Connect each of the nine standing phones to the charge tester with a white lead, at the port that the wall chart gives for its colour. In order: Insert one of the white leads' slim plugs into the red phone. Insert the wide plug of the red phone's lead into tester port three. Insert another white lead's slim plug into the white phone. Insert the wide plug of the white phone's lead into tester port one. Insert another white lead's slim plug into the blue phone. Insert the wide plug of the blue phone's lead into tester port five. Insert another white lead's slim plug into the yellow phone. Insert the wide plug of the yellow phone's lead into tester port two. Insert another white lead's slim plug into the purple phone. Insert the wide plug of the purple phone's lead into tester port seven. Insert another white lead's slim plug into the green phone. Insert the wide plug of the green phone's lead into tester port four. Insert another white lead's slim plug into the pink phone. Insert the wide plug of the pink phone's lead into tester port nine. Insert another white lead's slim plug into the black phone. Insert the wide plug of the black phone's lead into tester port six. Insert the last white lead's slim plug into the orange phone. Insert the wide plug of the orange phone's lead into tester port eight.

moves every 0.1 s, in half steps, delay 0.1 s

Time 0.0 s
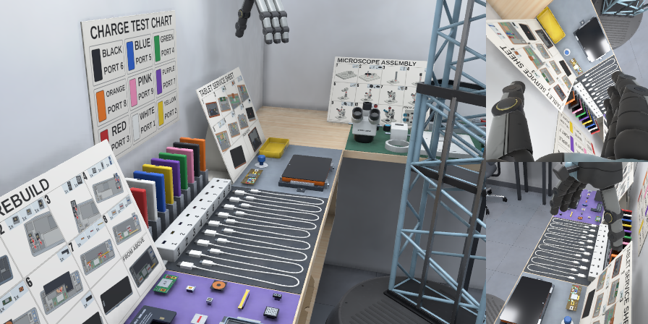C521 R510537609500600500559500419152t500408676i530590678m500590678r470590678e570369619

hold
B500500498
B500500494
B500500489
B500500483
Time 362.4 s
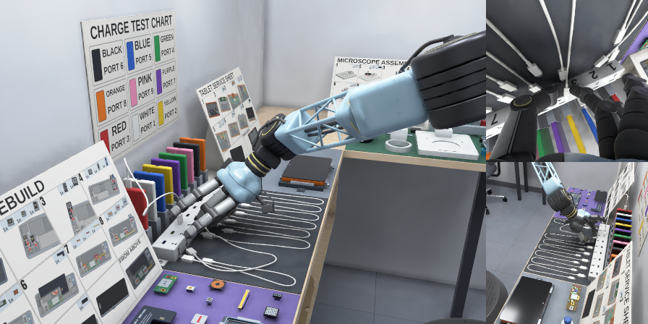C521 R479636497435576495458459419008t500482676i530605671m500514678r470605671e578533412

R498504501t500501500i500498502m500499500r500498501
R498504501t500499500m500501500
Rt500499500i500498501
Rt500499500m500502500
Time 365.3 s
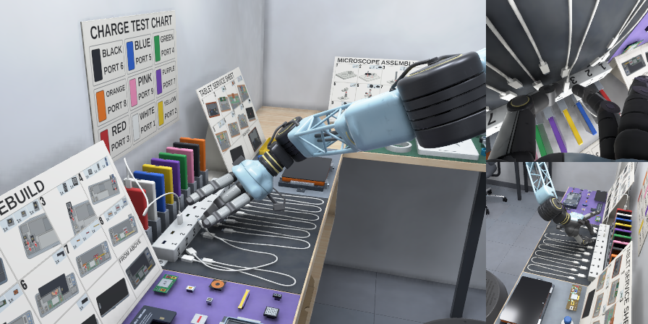C521 R483634499426564479480449416017t500479676i530620662m500519678r470624657e576541416

R488514500498492508500
R484514495e498518508
R484512493e500514504
R491508496498500501500
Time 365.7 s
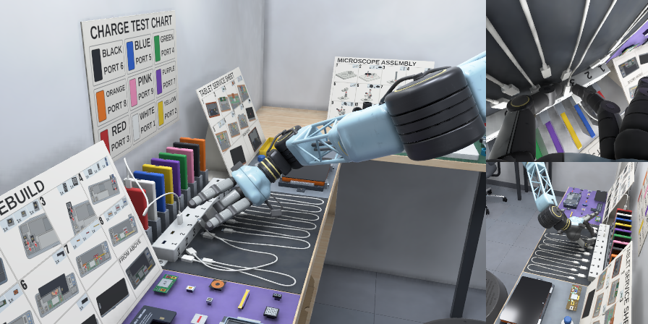C521 R480637498424560474487447416017t500479676i530624657m500519678r470624657e573548420

hold
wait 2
Rt500503500m500496500
Rt500504500m500495500
Rt500504500m500494500
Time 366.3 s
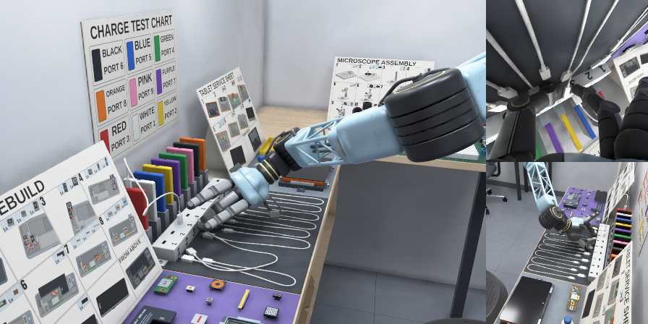C521 R480638498424559473487446417016t500480676i530625657m500519678r470624657e573548420

Rt500501500m500499499
Rt500508497i500498502m500486494r500497502
Rt500517492i500494505m500472486r500493506
Rt500521490i500493506m500468483r500493506
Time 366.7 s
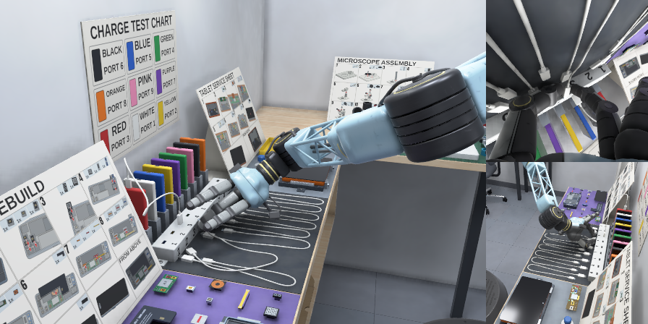C521 R480638498424559473487446417010t500482676i530625657m500516678r470624658e573548420

Rt500516493i500492506m500478490r500492506
Rt500511495i500492506m500487495r500492506
Ri500492506r500492506
R498498501i500492505r500492505
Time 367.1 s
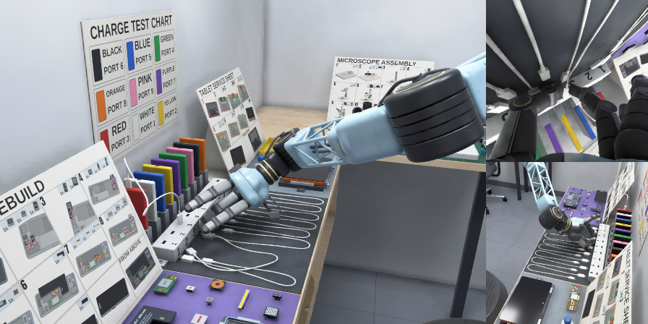C521 R480638498424559473487446417007t500482675i530616664m500512676r470614665e573548420

Ri500492505r500492505
Rt500513495i500492505m500485494r500492505
Rt500516494i500492505m500481492r500492505
Rt500518492i500492504m500477490r500492504
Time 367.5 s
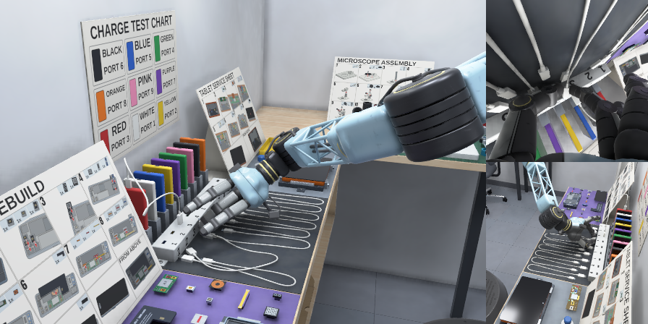C521 R480638498424559473487446417007t500482675i530606671m500513677r470605671e573548420

Rt500520490m500474487r500495502
R500496500t500522489i500496502m500470485r500497501
R500492500t500524488i500496502m500467482r500497501
R498490501t500519491i500495502m500474487r500496502
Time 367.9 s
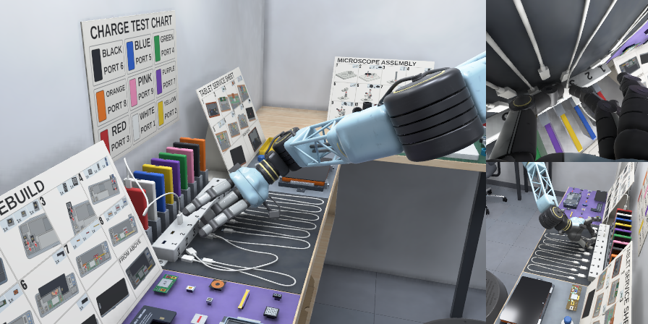C521 R480637498424559473487446417006t500483675i530598675m500512677r470598675e573548420

R496490500t500514494i500495502m500482493r500493503
R496490500t500512495i500496501m500485494r500496502
Rt500515494i500499500m500481492r500499500
R497496502t500517492i500501500m500477489
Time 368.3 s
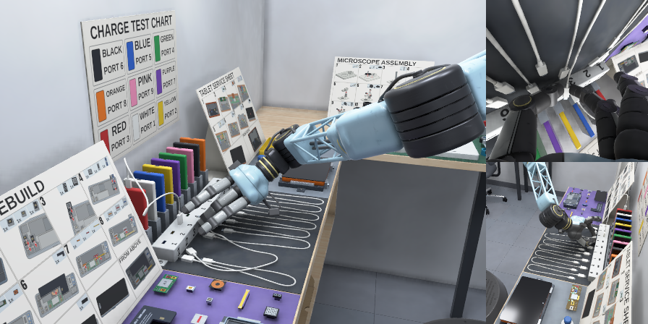C521 R480636498424559473487446417006t500483675i530593677m500513677r470592677e573546420

Rt500520491m500473487r500502499
Rt500522489m500470484
Rt500524488m500467482
hold
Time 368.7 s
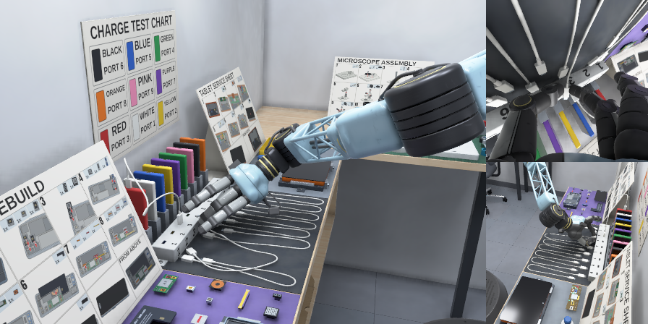C521 R480635498424559473487446417006t500483675i530594677m500513677r470593677e573546420

Ri500500499
hold
R496498500503504498500
R494496497508510491500
R493494495510514485500
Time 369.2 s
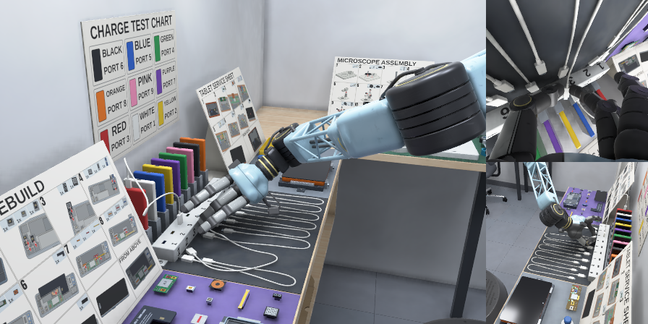C521 R479635498425561476484448416005t500484675i530594676m500513677r470594676e573546419

R493494495512516484500
R494494497512518484500e524468470
R495494496512518484500
R494496497509514488500
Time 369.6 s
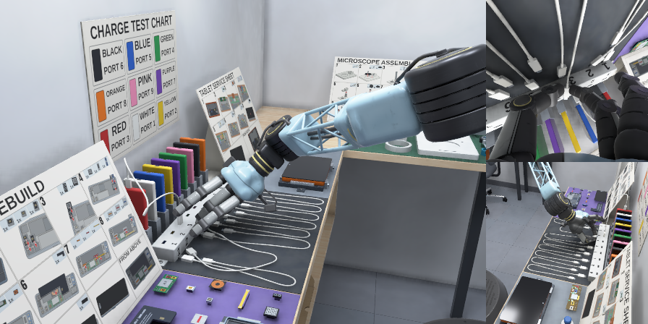C521 R478634497431571489469457415005t500484675i530594676m500513677r470594676e577538414

R494500497506508494500
R496506498
R499510498
R501512497
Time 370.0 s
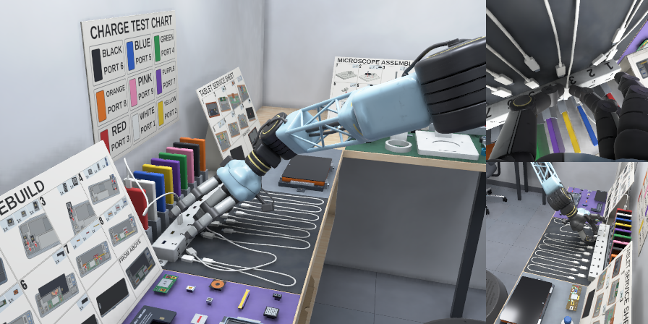C521 R478634497433574495463461416005t500484675i530594676m500512676r470594676e579535411

hold
Rt500524488m500468484
Rt500522489i500500501m500471485
Rt500523489m500470485
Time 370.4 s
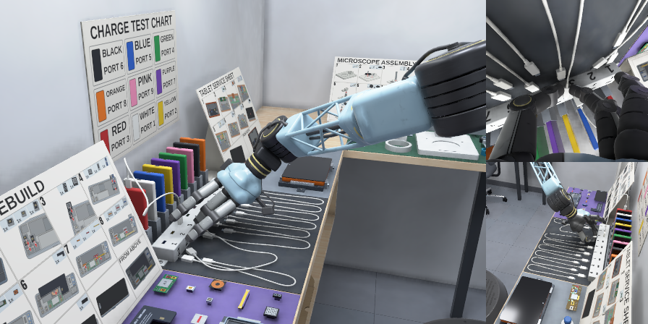C521 R478636496433574495463461416005t500484675i530594676m500512677r470594676e580536411

Rt500524488m500468483
hold
R499502503t500513495m500483493
R498504504t500499500m500499500
R498506504m500501500
hold
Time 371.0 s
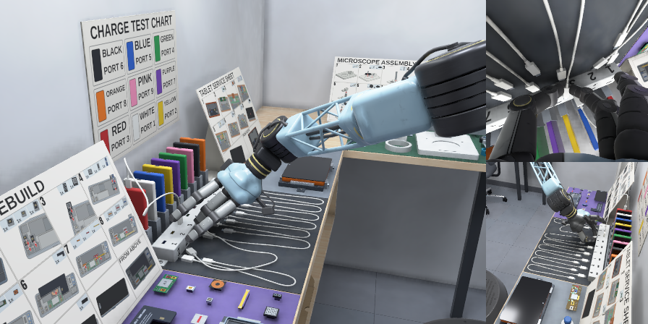C521 R478636496433574495463461416007t500483675i530594677m500513677r470594676e580536411

Rt500501499m500501500
Rt500500499m500502500
Rt500498499m500504501
hold
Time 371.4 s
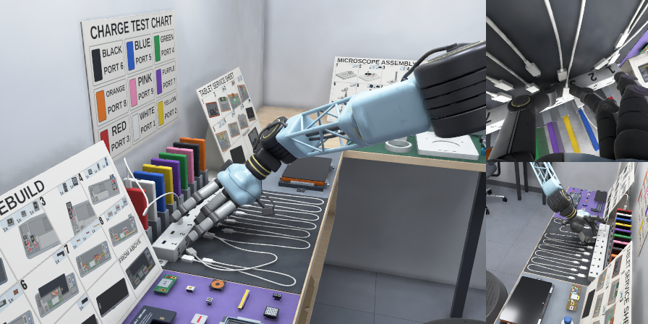C521 R478637496433574495463461416010t500480675i530594677m500514676r470594676e579536411

R498498501m500504502
R501496502m500505502
R505490502
R513484502t500501500m500505502
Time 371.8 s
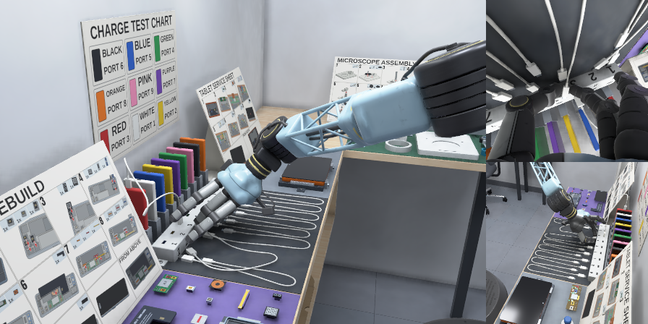C521 R479636497433574495463461416013t500479675i530594677m500516677r470594676e580536411

R515486503495498503500i500504498r500504498
R512494505487496510500t500500501i500516491m500501500r500516492e490512510
R509500508483494514500t500499501i500523486r500517491e481526522
R509502508479492516500i500522485m500501500r500516490e475528528
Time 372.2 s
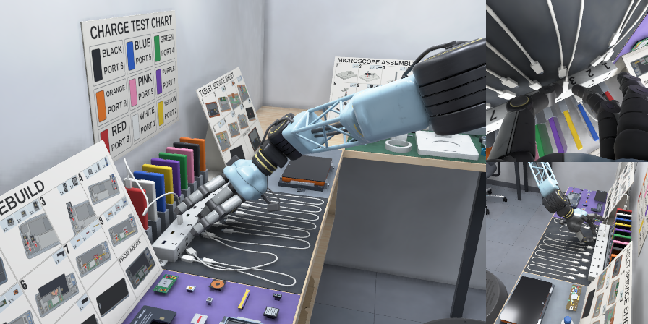C521 R481634497430571490466455417017t500479675i530603673m500519678r470603672e579535411

R509500508478492517500i500515490r500516489
R509502508478492517500t500499500i500509493r500513490
R506500506483494514500i500506496r500510492
hold
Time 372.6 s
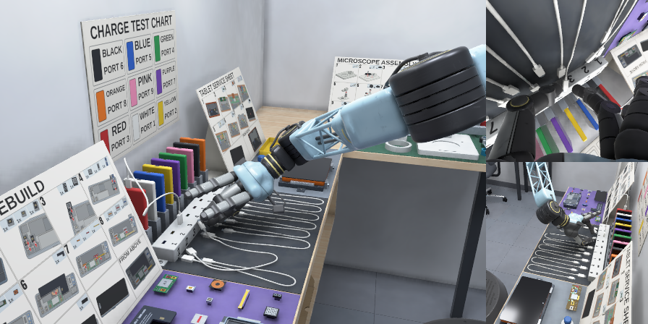C521 R483634498423559476477439424018t500478676i530622659m500520678r470621660e573540418

Rr500503497
hold
Ri500502498
R501500502r500503497
Rr500503497
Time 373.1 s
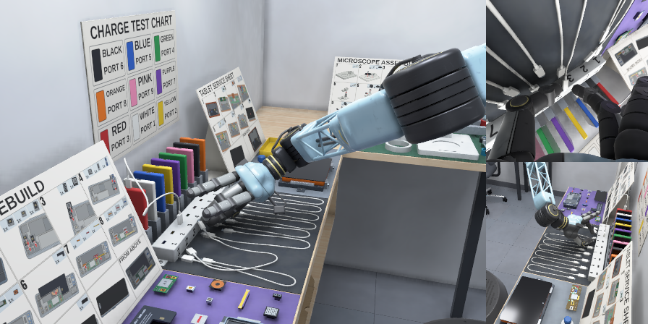C521 R483634499422557474478437425019t500478676i530623659m500520678r470619662e572541420

hold
Rr500506494
R499504498503494501500
R500512496509486504500
R494516494512486505500
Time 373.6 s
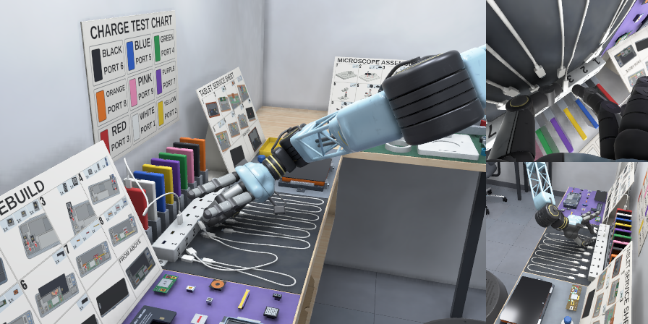C521 R483634498423557473481438423019t500478676i530623659m500520678r470619662e572542420

R487514493
R484510493
R486510496501500502500
R492506498
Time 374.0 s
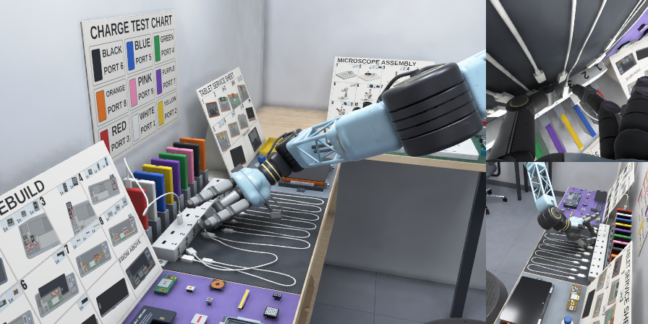C521 R480637497423557472486442420018t500478675i530623659m500520678r470619662e572546420

R496504498t500499501
hold
Rt500498501
hold
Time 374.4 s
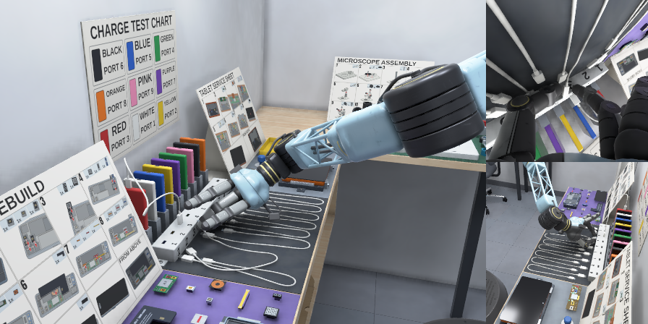C521 R480637497423557472486442419017t500479675i530623659m500520678r470619662e572547420

Rt500497501
hold
R497502499
R497500499e502506499
R497498499t500496501
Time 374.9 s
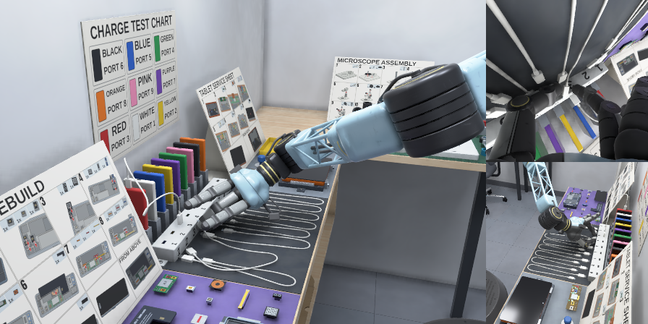C521 R479637497423557472486442419018t500479676i530623659m500520678r470619662e572547420

R498496501
hold
hold
hold
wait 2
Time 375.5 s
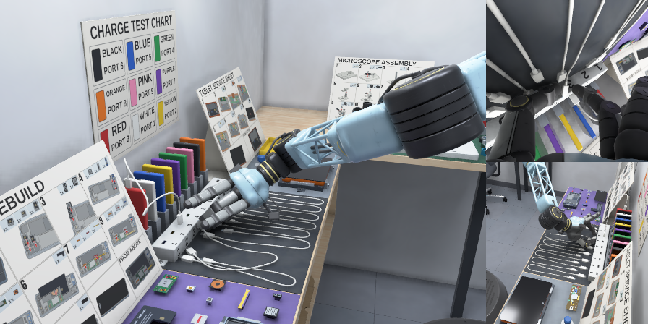C521 R479637496423557472486442420019t500477676i530623659m500520678r470619662e573547420

hold
R497500499
R495498498
hold
R495496498t500499501
R493496499
R493494499
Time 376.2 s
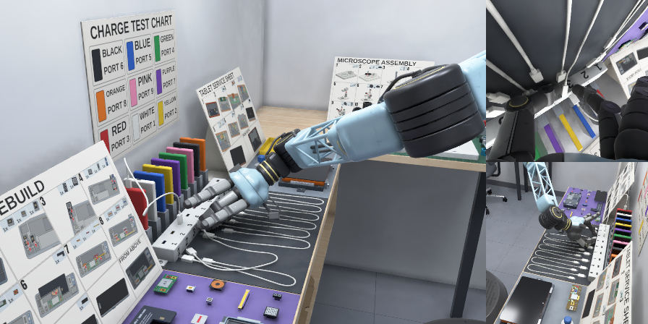C521 R479637496423557472486442420020t500476676i530623659m500520678r470619662e573546420

hold
R493496499t500501500
Rt500502500
hold
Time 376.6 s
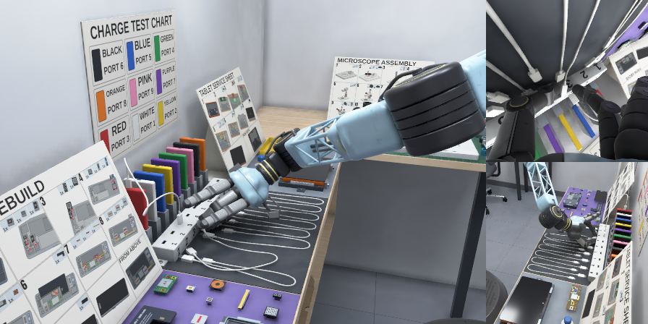C521 R479636496423558472485442420021t500475677i530623659m500520678r470619662e573546420

Rt500503499
hold
Rt500503499
Rt500503499
hold
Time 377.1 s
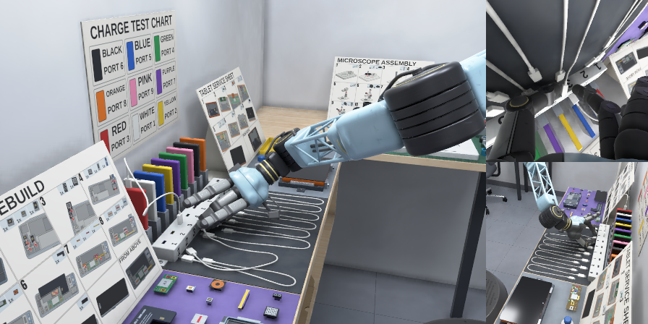C521 R479636496423558472485442420020t500477676i530623659m500520678r470619662e573546420

hold
R496498498
hold
R497498499t500503500
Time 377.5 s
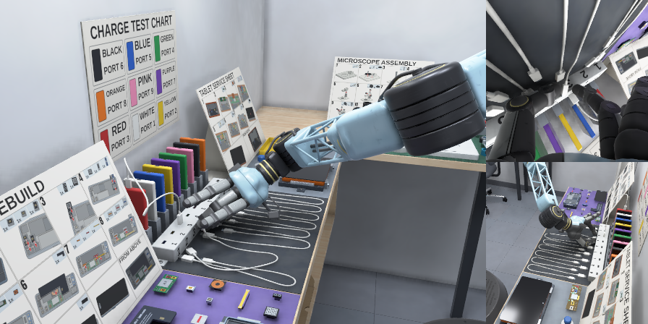C521 R479636496423557472485442420019t500478676i530623659m500520678r470619662e573546420

Rt500502500
hold
hold
hold
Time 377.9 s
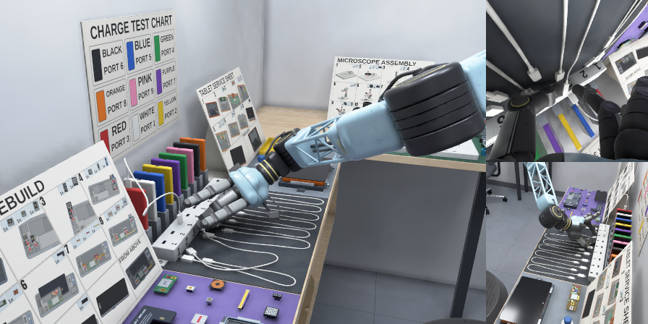C521 R479636496423557472486442420017t500479676i530623659m500520678r470619662e573546420

R498500497506506494500
R498500497511512487500t500500499
R500500496514516485500t500499500
R501500497514518485500t500498500
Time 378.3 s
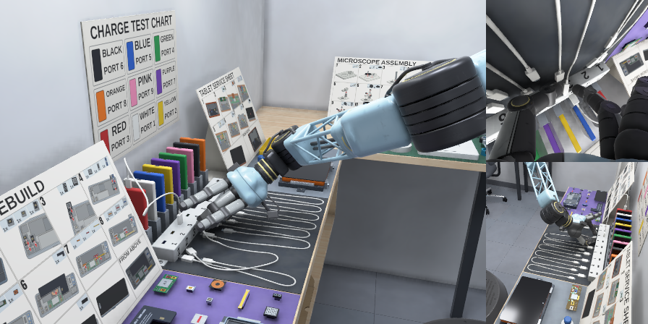C521 R479636496425563479478447418017t500480675i530623659m500520678r470619662e575543417

R500500496513516483500e526468469
R499500494513516483500
R499500494515516482500
R499500494514516485500
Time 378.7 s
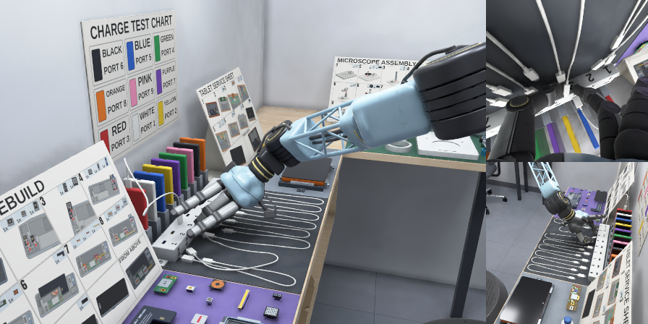C521 R479637495431573494463458417018t500478675i530623659m500520678r470619662e580537411

R500498496508510491500
hold
hold
hold
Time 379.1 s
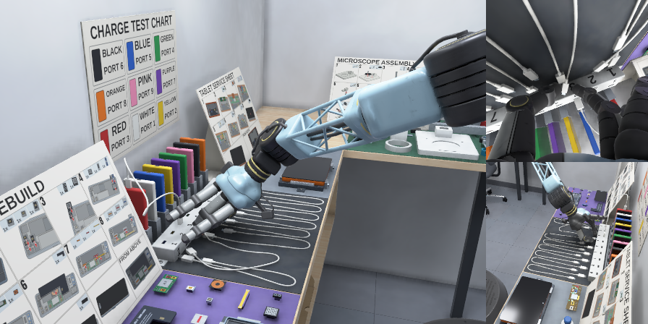C521 R479637495436577502456465417019t500478675i530623659m500520678r470619662e582531409

hold
hold
hold
hold
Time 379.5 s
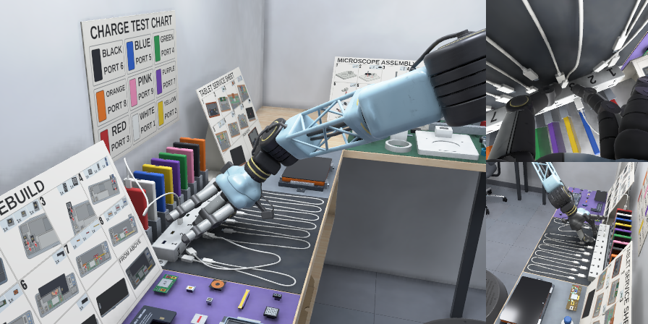C521 R479637495436577502456465417019t500478675i530623659m500520678r470619662e582531409

R502502499t500501500i500502498m500499500
Rt500504500m500495500
R502502499
Rt500504500m500495500
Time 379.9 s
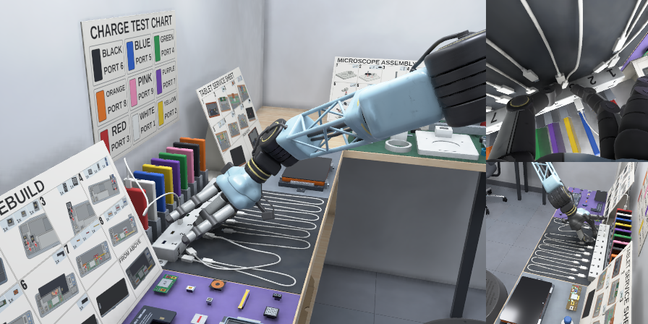C521 R479638494436577502456465417015t500480675i530622659m500518678r470619662e582531409

Rt500504500m500495500
Rt500504500m500495500
Rt500504500m500495500
Rt500504500m500495500
